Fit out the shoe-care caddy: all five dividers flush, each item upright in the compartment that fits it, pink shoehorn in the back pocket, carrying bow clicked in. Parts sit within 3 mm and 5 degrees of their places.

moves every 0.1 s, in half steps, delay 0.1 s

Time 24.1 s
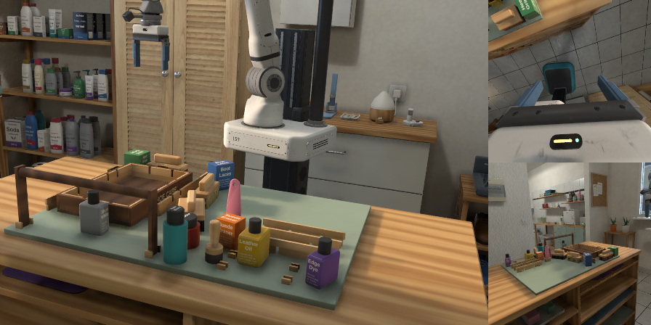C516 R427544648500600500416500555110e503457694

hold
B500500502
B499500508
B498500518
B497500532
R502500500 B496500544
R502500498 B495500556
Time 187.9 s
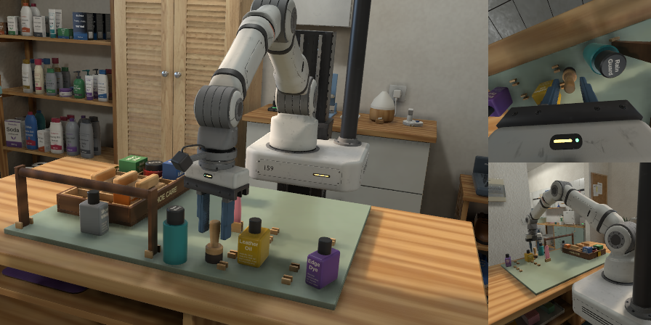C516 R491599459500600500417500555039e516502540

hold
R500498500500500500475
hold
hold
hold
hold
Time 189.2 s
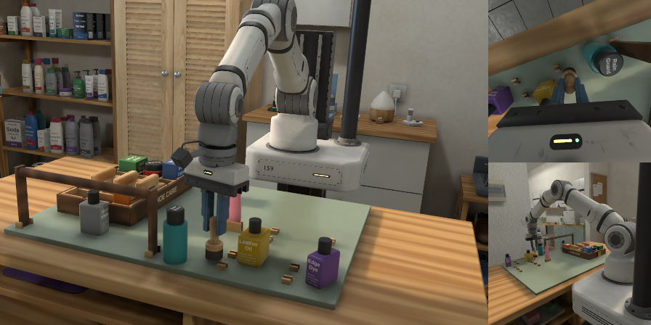C516 R491597459500600500417500555018e516500541

R460454590500502500500
R453458609
R448464619502502500500
R446468619
R446470619502502500500
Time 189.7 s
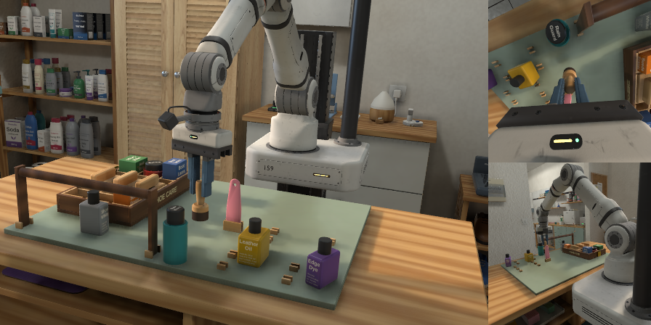C516 R481586481500600500417500556018e513483557

R447474621
R447476623
R447478623
R447480621502502500500
R445484621
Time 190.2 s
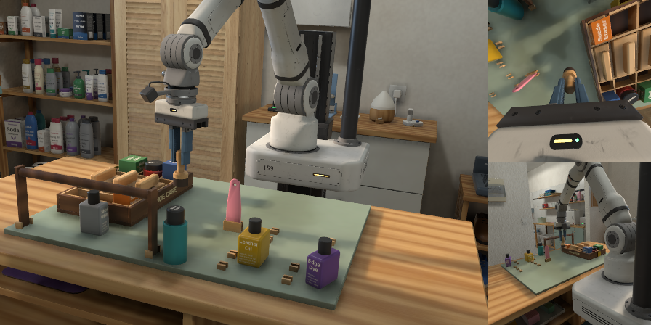C516 R468579511501600500418501557018e511470577

R445492621
R448504613
R466528573
R487546529
R498544502
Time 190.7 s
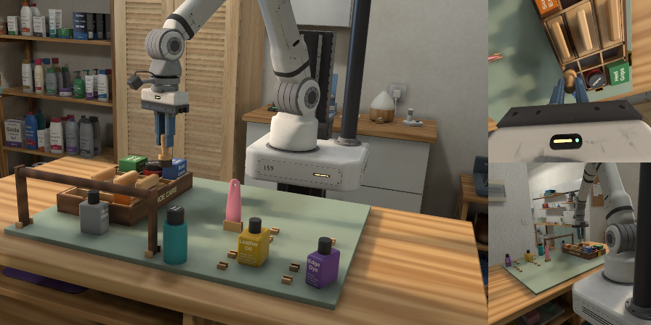C516 R456579539501600500418501558018e509465591

R500528498500502500500
hold
R500504500
hold
hold
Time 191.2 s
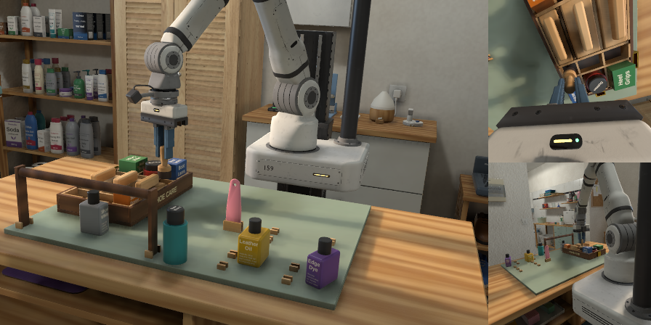C516 R455586539501600500419501558018e506467588

hold
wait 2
R500500500500500502500
R500504500
R500506500
R500510500
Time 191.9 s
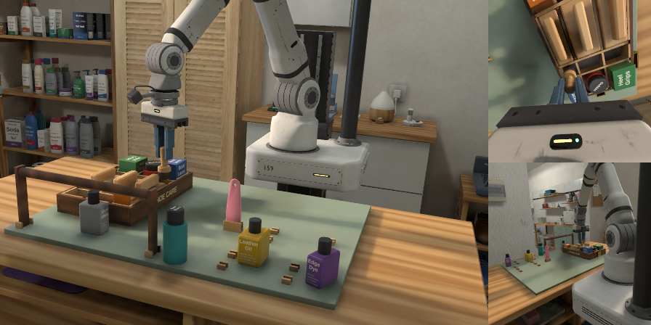C516 R455587539500600500419500558018e506467588

R500512500
R500512500
R500512500
R500512502
R500512502
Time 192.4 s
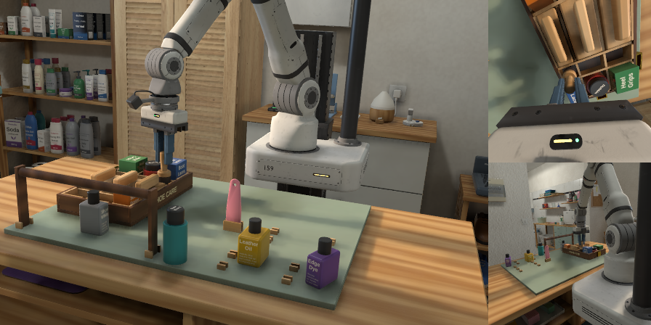C516 R455589539500600500419500558018e505468587

R500512500
R500512500
R500512500
R500512500
R500512500
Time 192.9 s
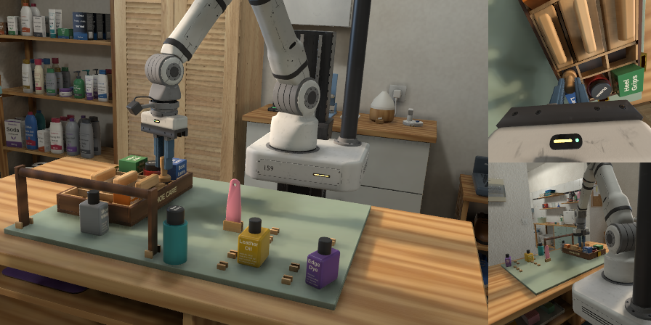C516 R455593539500600500419500558018e504469586

R502512500
R502512500
R500510500
R500508500
R500506500
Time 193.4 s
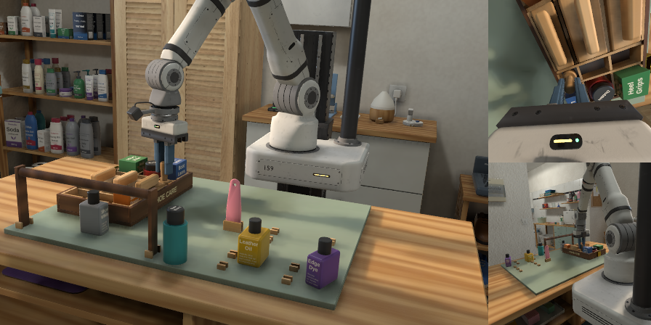C516 R455596539500600500419500558018e502470584

hold
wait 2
R498498500500500500513
hold
R500500500
hold
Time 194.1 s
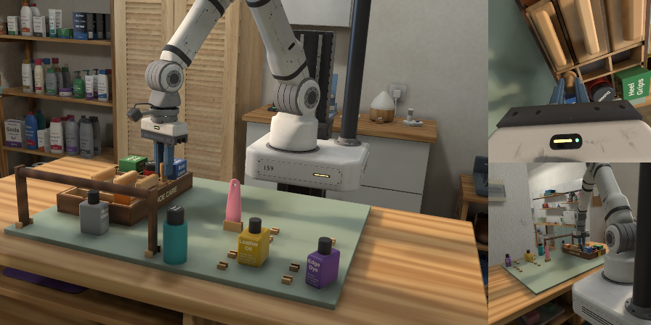C516 R455596539500600500419500558018e502470584

hold
hold
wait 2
R500476500
R500450496
R490432479
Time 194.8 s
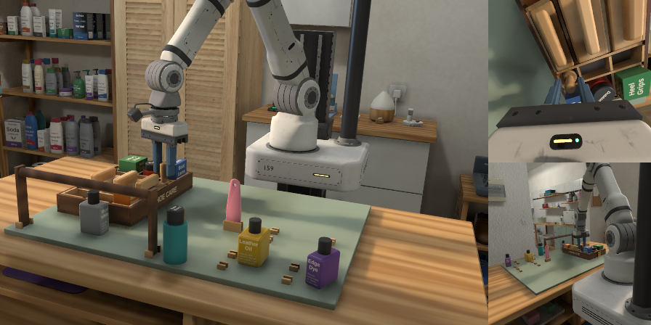C516 R455595539500600501419500558031e502470585

R480434456
R463454425500498500500
R453478406500496500511
R448494394
R446500392500496500500
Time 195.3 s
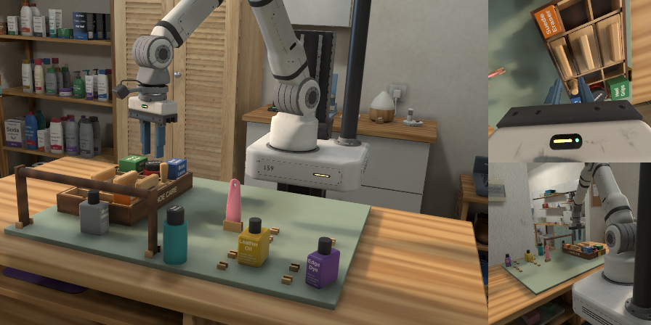C516 R449582525500600500418500557031e502471582

R446502392
R446504392500496500500
R448510392
R451514398498496500500
R460514417
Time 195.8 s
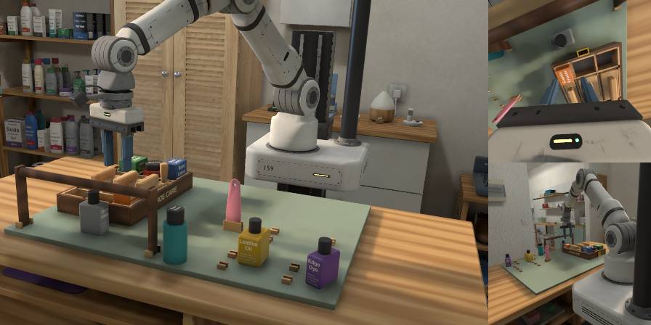C516 R436583498501600501416500555042e491490564

R471514440
R483512465
R490510483
R495504494
R498502498
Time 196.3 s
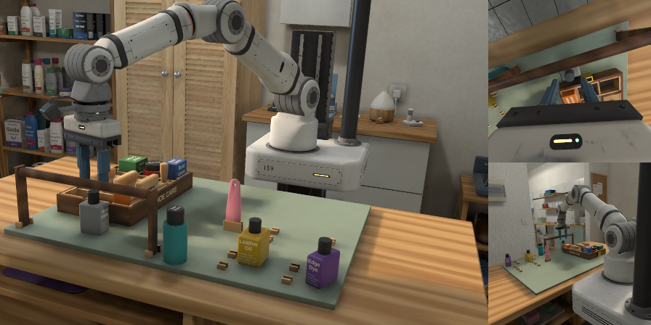C516 R429586484501600501416500554042e486505554

hold
hold
hold
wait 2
R502520502
R502536502
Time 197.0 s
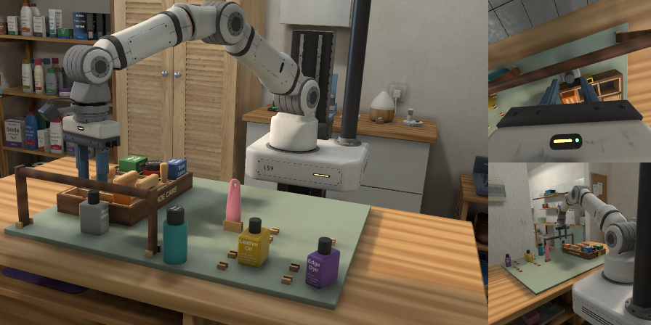C516 R429587484500600500416500554042e486505554

R502542500
R500532498
R500520500
R500510502
hold
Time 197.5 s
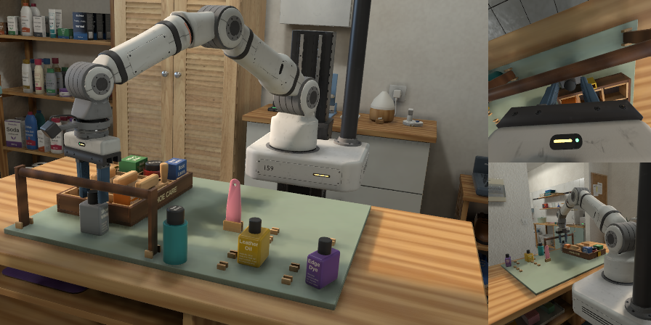C516 R429595484500600500416500554042e485508553

hold
R500500500
R500500500500500500475
hold
hold
hold
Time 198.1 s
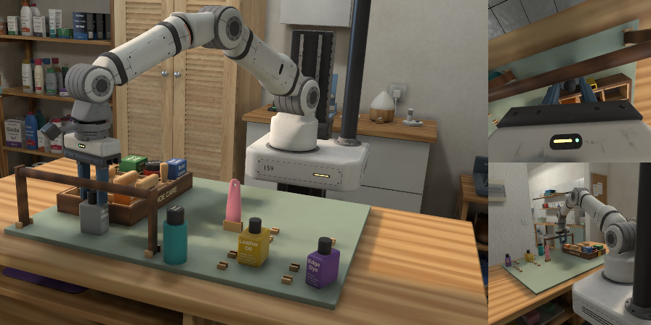C516 R429595484500600500416500554033e485508553

hold
hold
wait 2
R500484500
R500464502
R501436506
